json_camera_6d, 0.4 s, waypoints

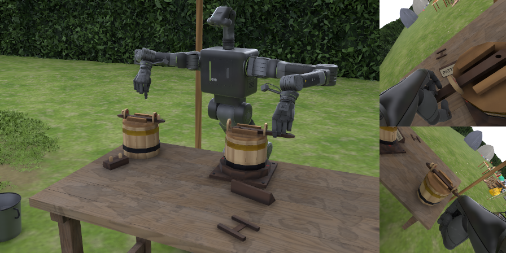R -228 -156 1852, 0 95 31, -20 30 -93, 0, tips 22 44 80, 18 48 125, 6 44 75, -10 40 66, -22 39 60. L 339 40 1396, -4 95 31, 42 -27 87, 17, tips 17 -25 106, 17 -69 108, 6 -43 74, -10 -40 65, -21 -39 58. Base. Camera 638, 0 -95 -31
{"right": {"position": [-0.228, -0.156, 1.852], "rotation": [0.980, 0.063, -0.189, -0.199, 0.300, -0.933], "gripper": 0.000, "thumb": [0.022, 0.044, 0.080], "index": [0.018, 0.048, 0.125], "middle": [0.006, 0.044, 0.075], "ring": [-0.010, 0.040, 0.066], "little": [-0.022, 0.039, 0.060]}, "left": {"position": [0.339, 0.040, 1.396], "rotation": [-0.906, -0.162, 0.392, 0.423, -0.268, 0.866], "gripper": 0.017, "thumb": [0.017, -0.025, 0.106], "index": [0.017, -0.069, 0.108], "middle": [0.006, -0.043, 0.074], "ring": [-0.010, -0.040, 0.065], "little": [-0.021, -0.039, 0.058]}, "base": [0.000, 0.000, 0.000]}

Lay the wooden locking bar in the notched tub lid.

{"right": {"position": [-0.227, -0.156, 1.852], "rotation": [0.980, 0.062, -0.189, -0.199, 0.301, -0.933], "gripper": 0.000, "thumb": [0.022, 0.045, 0.080], "index": [0.017, 0.048, 0.125], "middle": [0.006, 0.044, 0.075], "ring": [-0.010, 0.040, 0.067], "little": [-0.022, 0.039, 0.060]}, "left": {"position": [0.373, 0.045, 1.381], "rotation": [-0.900, -0.138, 0.413, 0.435, -0.301, 0.848], "gripper": 0.008, "thumb": [0.018, -0.029, 0.106], "index": [0.018, -0.060, 0.107], "middle": [0.006, -0.044, 0.074], "ring": [-0.010, -0.040, 0.066], "little": [-0.021, -0.039, 0.059]}, "base": [0.000, 0.000, 0.000]}
